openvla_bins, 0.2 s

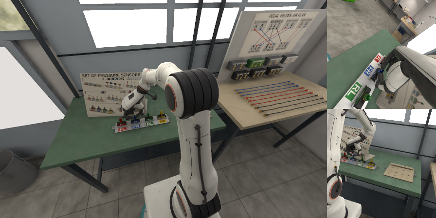R -191 58 765, -1 70 71, -92 27 -28, 7, tips 25 46 154, 25 87 157, 9 62 105, -14 58 93, -30 56 84. Base. Camera 1492, 0 -72 -70

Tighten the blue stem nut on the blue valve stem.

128 128 127 128 94 94 12 128 128 128 128 128 128 128 128 128 128 128 128 128 128 128 128 128 128
